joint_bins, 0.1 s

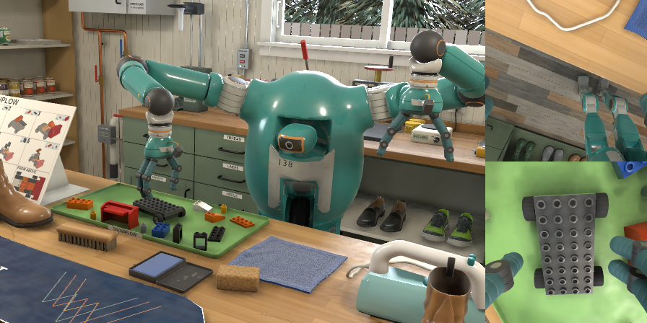R joints 92 90 -84 111 101 -80 70, 415 -355 84, 0 0 -100, 86 -50 0, 76, tips 0 -47 146, 12 46 147, -12 46 147. L joints 102 67 -61 84 -78 110 -47, 493 272 254, 0 1 -100, 0 -100 -1, 126, tips 0 75 145, 12 -74 147, -12 -74 147. Torso joints 478. Base. Camera 1728 71 541, -95 -15 -26, -17 99 4

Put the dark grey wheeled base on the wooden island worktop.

123 129 127 129 125 133 126 155 128 128 128 128 128 128 128 128 128 128 128 128 128 128 128 128 255 128 128 128 128 128 128 128 128 128 128 128 128 128
